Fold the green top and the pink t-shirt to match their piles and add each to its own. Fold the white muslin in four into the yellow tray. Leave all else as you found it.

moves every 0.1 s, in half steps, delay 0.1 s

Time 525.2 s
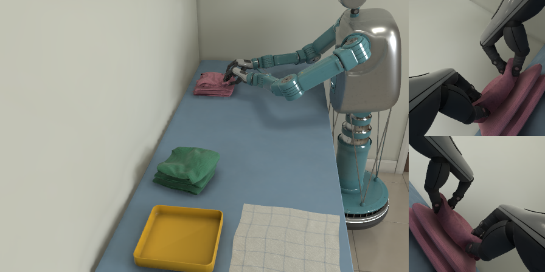C531 R524727778424565497436425481003t515533625i521551626m501551626e642714813 L519727755431565531552575459003t516468625i522449626m505450626e585695662

hold
L500504500
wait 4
R503502500 L503504500
L504504498
R504502501 L506506499
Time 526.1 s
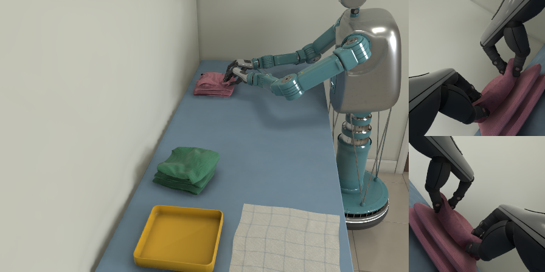C531 R524727778425566497436426481003t515533625i521551626m501551626e642714813 L520727755431565531552575459003t516468625i522449626m505450626e585695661

R506504499 L506506499
hold
hold
hold
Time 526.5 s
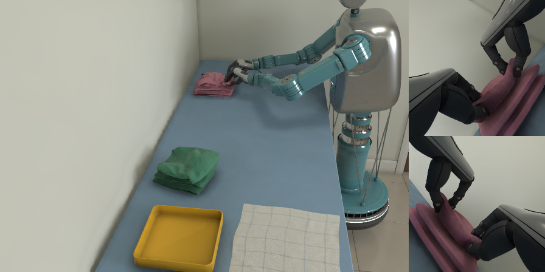C531 R525728778425566497436426481004t515533625i521552626m501551626e643715813 L520727755431565531552575459003t516468625i522449626m505450626e585696661

R500500500 L503504500500500497500
R500498500t503532487i497479490m503491494 L503502500t502467486i496520490m499509494
R500498500500500497500t501512495i499497497m502504498 Lt500487495i498502498m499494498
R500496500t500494500i500515500m501517500 L500498500t499506499i499485500m499485500
R500494500t500488500i499519500m501515500 L500496500500500497500t499511499i499481499m501481500
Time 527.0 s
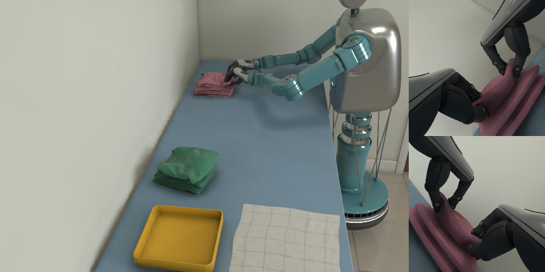C531 R525727778425567497435426482006t515533624i522554626m502554626e643714814 L521727755432566531553574459006t516467625i522446626m504446625e585696661

R500494500498500499500t500486500i499519498m502517499 L500494500500500497500t499514500i499481498m501482500
R500494500500500497500t500491500i499511499m502509499 L500494500t499509500m500490500
R500494500t500496500i500503500m501504500 L500494500498500499500t500504500i500496500m500497500
R500494500 Li500501501
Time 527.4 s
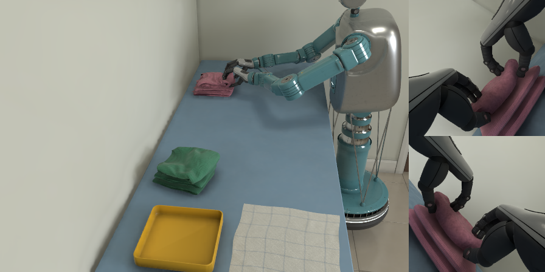C531 R525726778426568497434427482037t515522624i521574625m504572625e642712815 L521726755432567531554573459037t515478624i521426624m504427625e585695661

R501496498498500499500t500501500i501498500 L500494500500500497500t500499500
R500496500 Lt500499500i500502500
R500496500i500499500 L499496502t500496500m500501500
Lt500492499i500503499m500503499
